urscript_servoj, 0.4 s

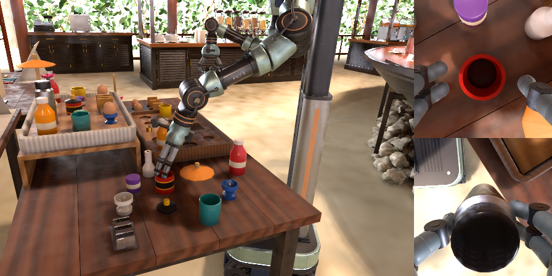R joints -4 -5 117 4 -113 1, 377 -183 982, -1 15 -99, 100 0 -1, 47, tips 0 -32 145, 12 32 146, -12 32 146. L joints -11 47 66 63 -45 65, 394 587 845, 35 0 -94, 0 -100 0, 70, tips 0 44 145, 12 -43 147, -12 -43 146. Torso joints 890. Base. Camera 161 1375 1259, 13 -92 -37, -99 -15 3
servoj([-0.0778, -0.0924, 2.0502, 0.0652, -1.9775, 0.0185]) # right
rq_move(160) # right
set_thumb([0.000, -0.032, 0.145]) # right
set_index([0.012, 0.032, 0.146]) # right
set_middle([-0.012, 0.032, 0.146]) # right
servoj([-0.1906, 0.8275, 1.1606, 1.0979, -0.7866, 1.1394]) # left
rq_move(114) # left
set_thumb([0.000, 0.044, 0.145]) # left
set_index([0.012, -0.043, 0.147]) # left
set_middle([-0.012, -0.043, 0.146]) # left
set_torso([0.890])
set_base([0.000, 0.000, 0.0000])

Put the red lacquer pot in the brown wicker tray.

servoj([-0.0779, -0.0933, 2.0543, 0.0644, -1.9810, 0.0182]) # right
rq_move(190) # right
set_thumb([0.000, -0.007, 0.137]) # right
set_index([0.012, 0.012, 0.141]) # right
set_middle([-0.012, 0.012, 0.141]) # right
servoj([-0.0972, 0.7379, 1.0074, 1.0610, -0.7595, 1.0342]) # left
set_middle([-0.012, -0.043, 0.147]) # left
set_base([0.000, 0.000, 0.0001])
